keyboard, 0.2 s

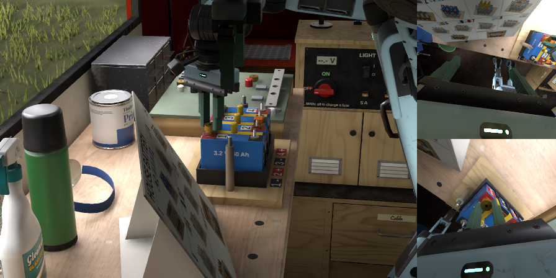R -3 517 1326, -1 100 -1, -74 -1 67, 23. L 34 324 1060, 0 100 0, 17 0 99, 110. Base. Camera 669, -1 39 92, 100 2 0

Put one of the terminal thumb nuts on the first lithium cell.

R> s1 e24 x23
